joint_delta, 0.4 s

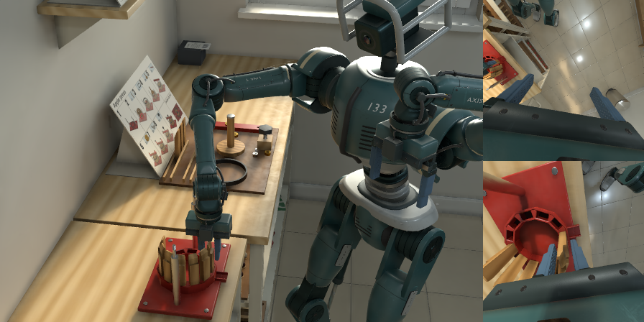R joints 89 25 -113 85 -88 67 -165, 490 -113 92, -1 0 -100, -71 71 1, 28. L joints -3 128 30 108 135 -98 33, 334 319 479, 0 0 -100, 0 100 0, 110. Torso joints 458. Base. Camera 1185 964 1158, -51 -69 -52, -81 59 1

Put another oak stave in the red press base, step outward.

R543518521533526542506500 B500500500
